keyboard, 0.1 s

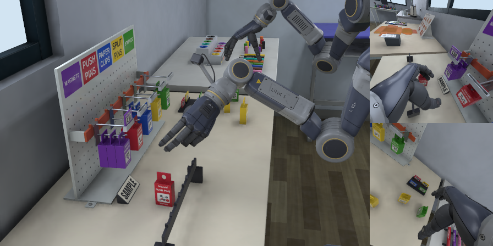R 203 406 1508, 0 100 0, -98 0 22, 96, tips 15 -12 123, 21 106 124, 4 106 125, -13 107 122, -28 104 102. L -51 453 942, -68 72 14, 21 1 98, 59, tips 15 -10 125, 24 -83 125, 6 -84 126, -10 -41 66, -22 -39 59. Base. Camera 1388, -1 40 92, 100 3 0

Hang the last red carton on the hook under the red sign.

L> x1 B 9 23 0.0
